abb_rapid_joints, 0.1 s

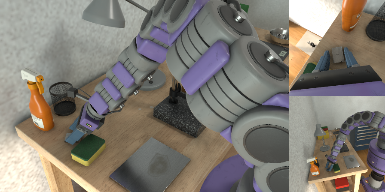R joints -12 19 34 22 37 6 56, 638 -50 25, 52 36 -77, 58 -82 1, 47. Torso joints 192. Camera 77 349 665, 46 -66 -60, -82 -58 1
MoveAbsJ [-11.7,19.4,33.9,21.7,36.8,5.9,55.9], vmax, fine, tool0;
g_MoveTo 46.7;
Set_torso [191.6];

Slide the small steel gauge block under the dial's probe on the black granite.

MoveAbsJ [-12.7,19.7,34.3,21.5,37.0,6.1,55.4], vmax, fine, tool0;
